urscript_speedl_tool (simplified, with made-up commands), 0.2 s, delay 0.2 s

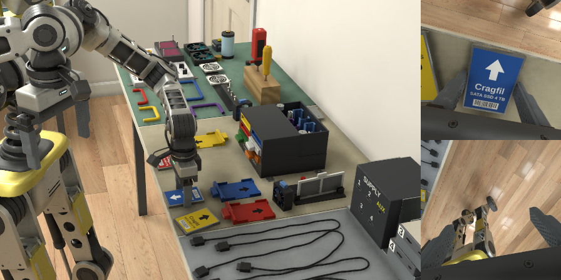R -252 518 866, 0 100 0, -51 0 -86, 110. L -63 918 1284, 0 100 0, -29 0 96, 68. Base. Camera 931, 0 50 86, 100 -1 0

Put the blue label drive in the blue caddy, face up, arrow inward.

right: speedl(in_tool([0.000, 0.000, 0.000, 0.00, 0.00, 0.00]), a=5)
right: rq_move(0)
left: speedl(in_tool([-0.056, -0.002, -0.114, 0.01, -0.01, 1.18]), a=5)
left: rq_move(125)
set_base([0.000, 0.000, 0.00])
